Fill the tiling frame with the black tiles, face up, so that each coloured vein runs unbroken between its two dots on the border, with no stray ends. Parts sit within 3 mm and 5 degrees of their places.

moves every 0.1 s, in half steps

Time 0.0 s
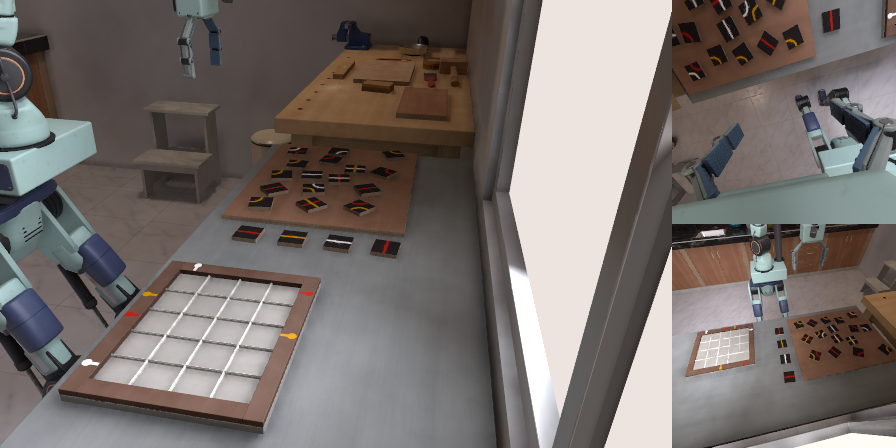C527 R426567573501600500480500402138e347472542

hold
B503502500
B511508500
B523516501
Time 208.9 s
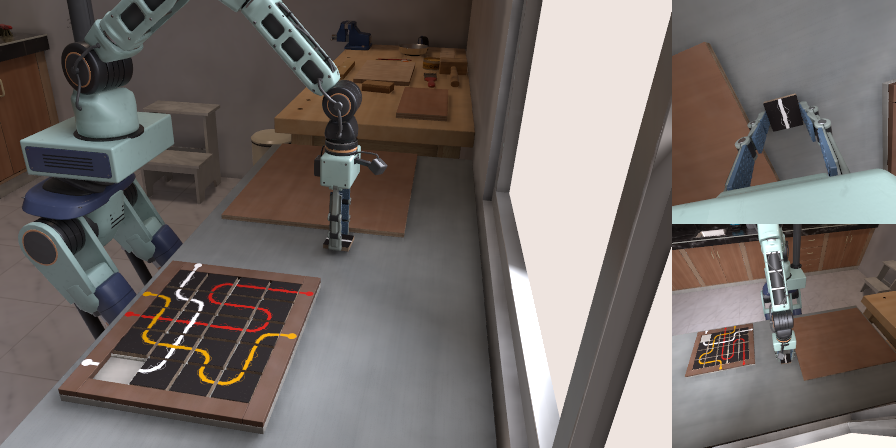C527 R504634505501600500475500403054e440507520

R485454482500498500500
R470454462
R453460438
R440468423
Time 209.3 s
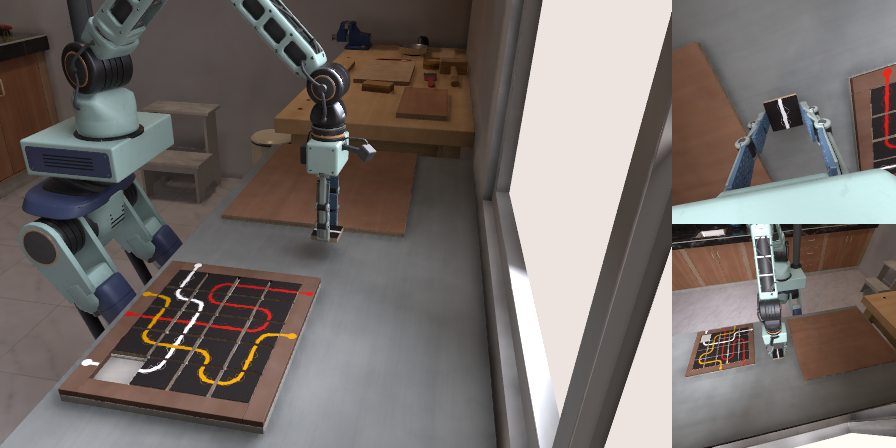C527 R496625495501600500476500403054e432500518

R434476417501498502500
R433482415
R435488415
R435490415
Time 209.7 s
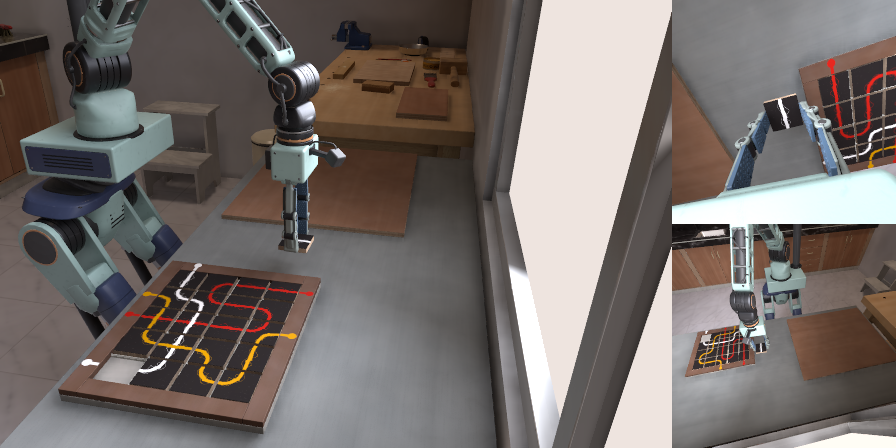C527 R482622477500600500477500403054e423497510

R432490413500498500500
R433492415
R433496415
R433498415e461506460
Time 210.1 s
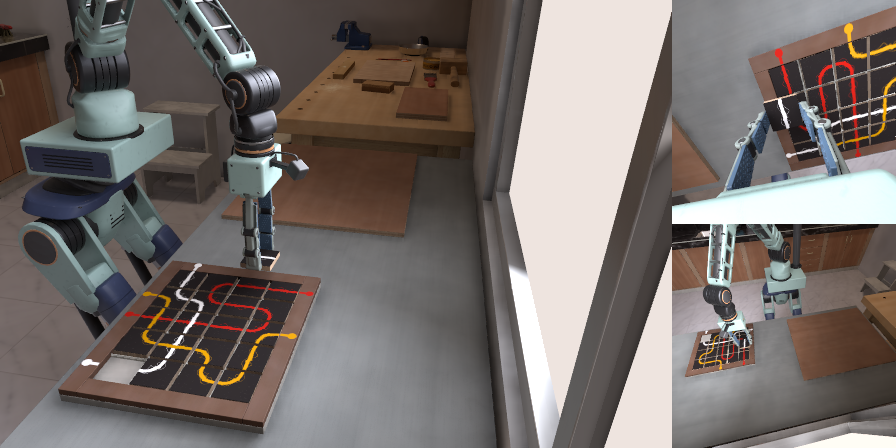C527 R467620458500600501478501402054e414496503

R433498415498498501500
R434498413
R434500413
R432502413
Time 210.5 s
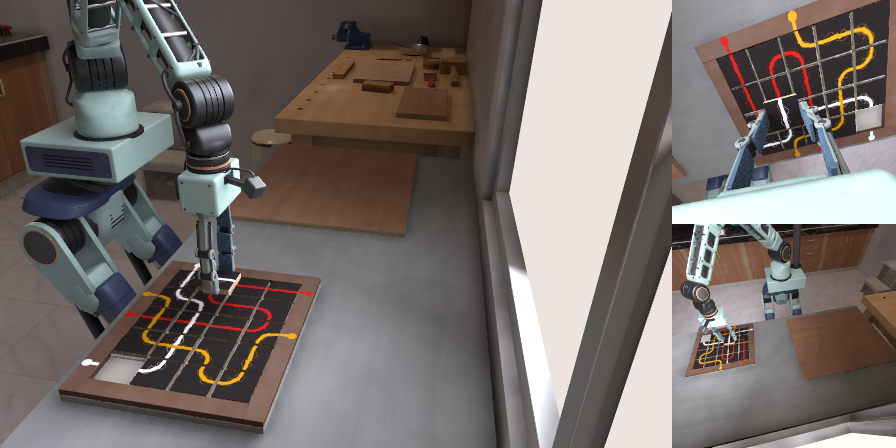C527 R452620439500600500479500402054e406498494

R433504415500498500500
R433506415
R435510415
R435512415
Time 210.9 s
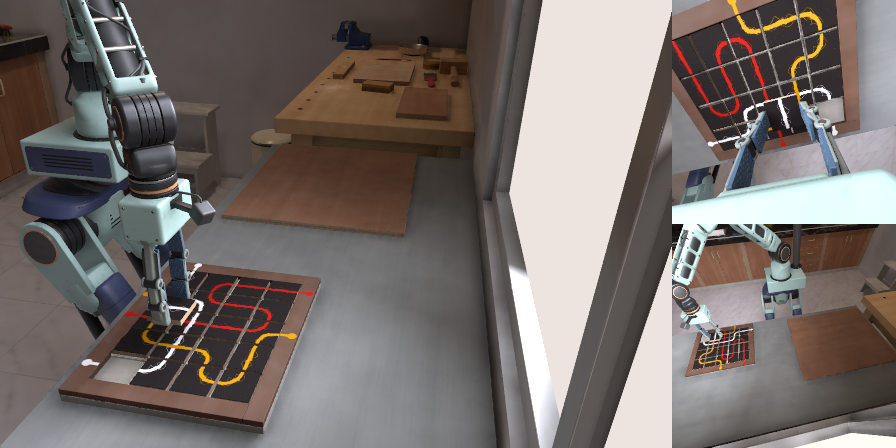C527 R437622421500600501480501402054e399504485

R438514418498498501500
R442516425
R454520440
R465522453
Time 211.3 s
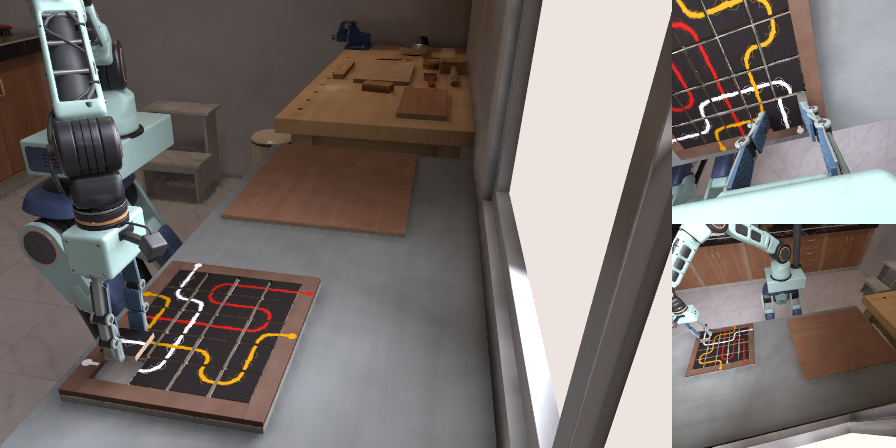C527 R426626406500600501481501402054e394513477

R478520472
R489516487
R497510497
hold
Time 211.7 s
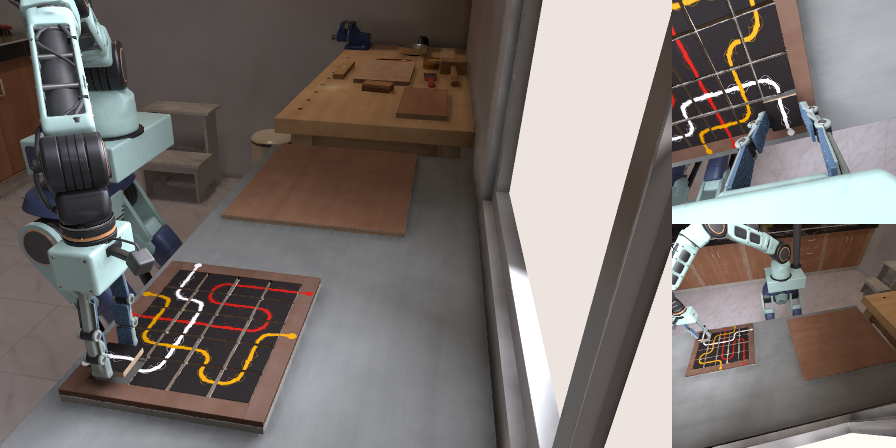C527 R423629403500600500481500402054e393517475

R500500500
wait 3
R502506499499498498500
R502512499
R500514500499500498500
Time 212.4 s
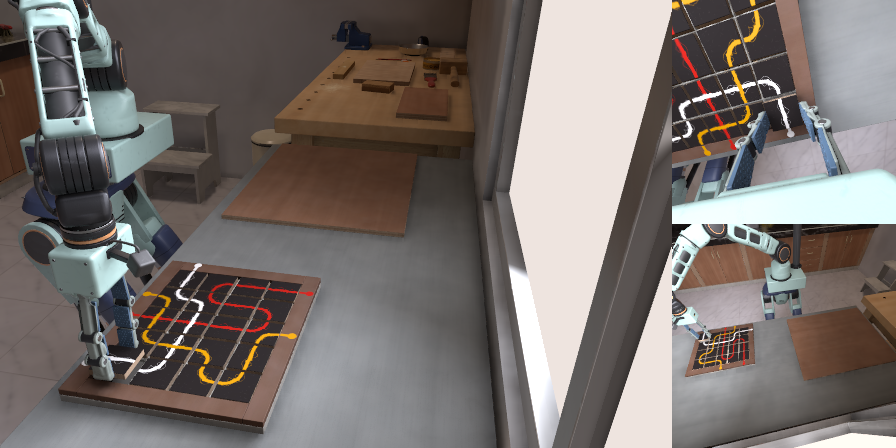C527 R424630403500600500481500402054e393518474

R500512500
R498508501
hold
R500500500
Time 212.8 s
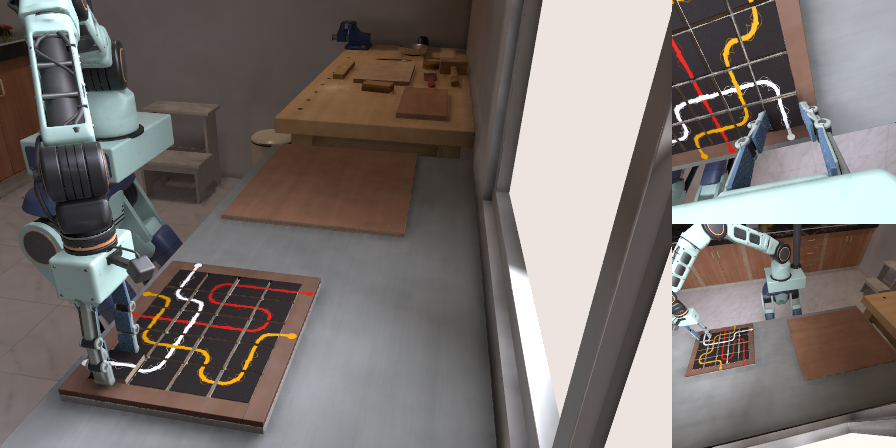C527 R424632403501600499481500402054e393518474

hold
R500500500500500500510
hold
hold
hold
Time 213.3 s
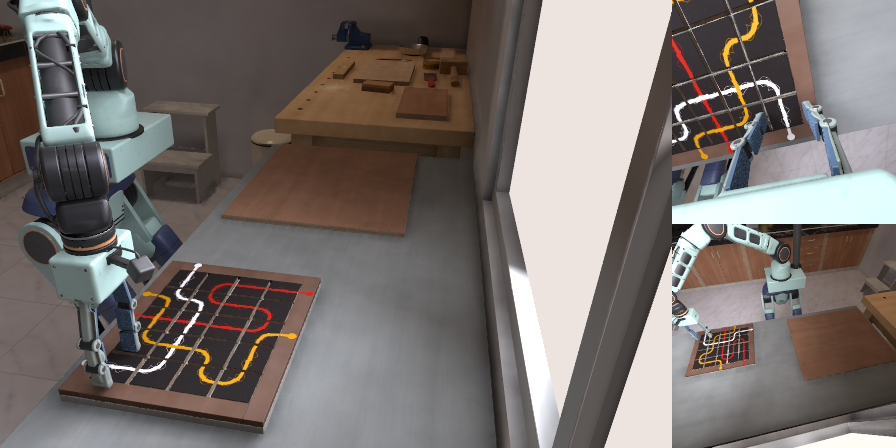C527 R424632403501600499481500402064e393518474

hold
hold
R500484500500500500506
R500468500
R501450502
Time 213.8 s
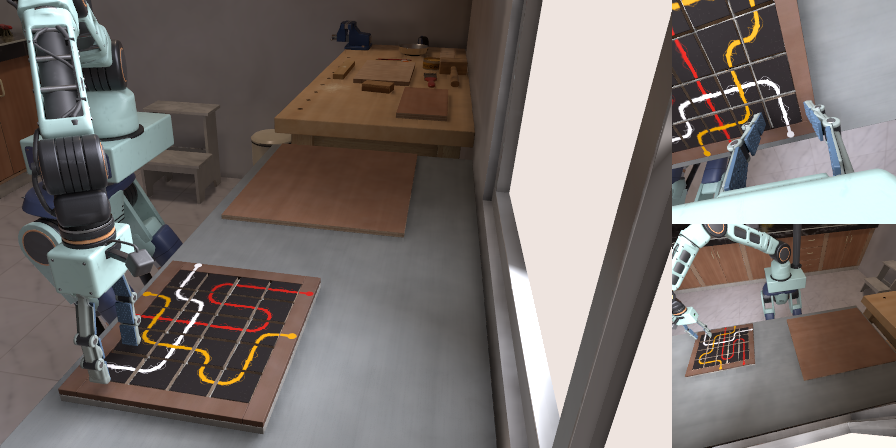C527 R424629403501600499481500402070e393517475

R499438504502500499520
R497422510
R493412517500500500534
R490412531
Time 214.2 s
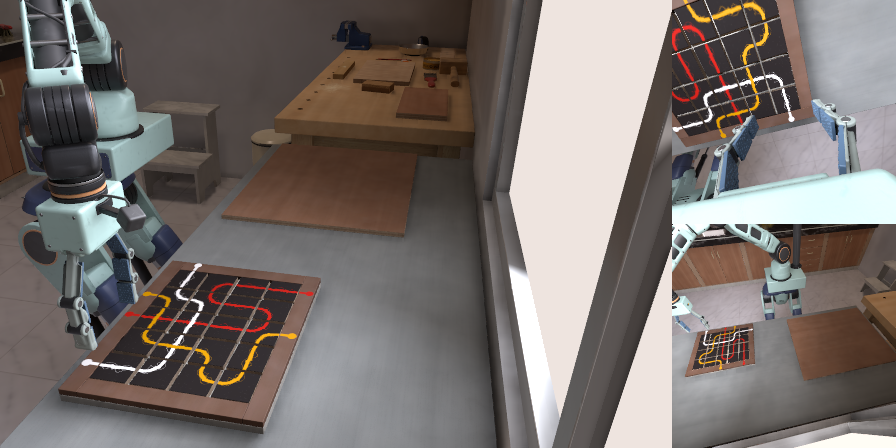C527 R423613405501600499481500402101e391508480

R483420542500500500529
R478438554
R475454562503500501523e473444551
R476476559
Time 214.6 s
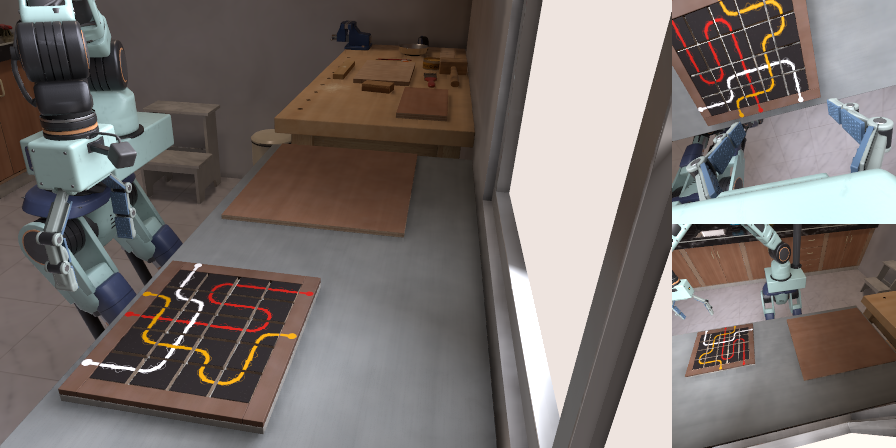C527 R419598416501600499481499402138e386494492

R478496548
R488510532
R494512515
R499508504
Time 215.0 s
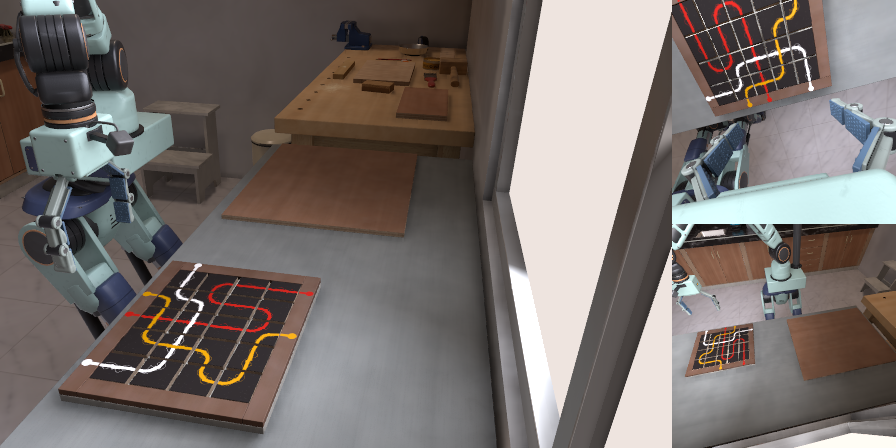C527 R415599424501600500481500402138e384489497

hold
hold
hold
hold
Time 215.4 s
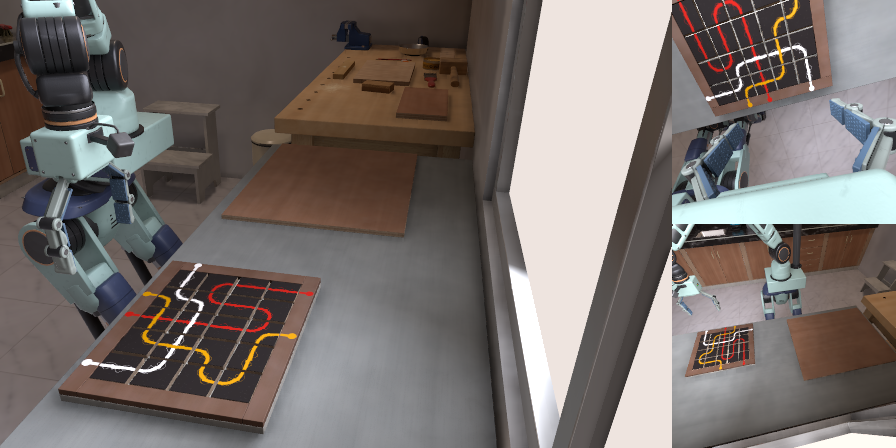C527 R415599424501600500481500402138e384489496

hold
hold
hold
hold
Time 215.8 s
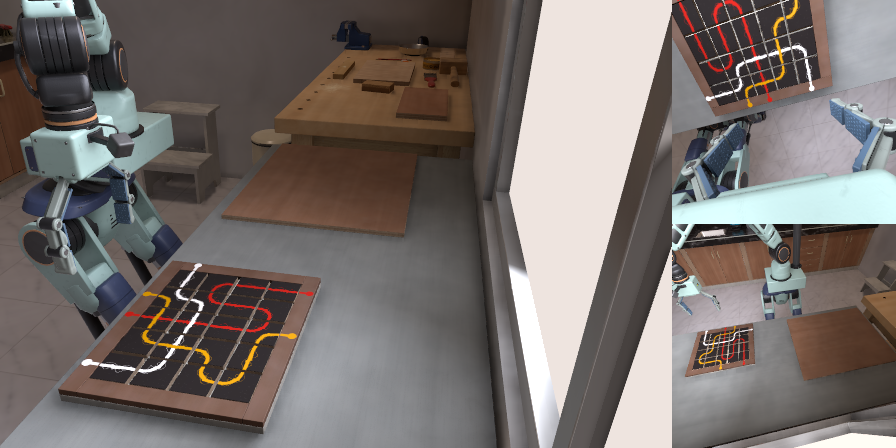C527 R416599424501600500481500402138e384490496

done
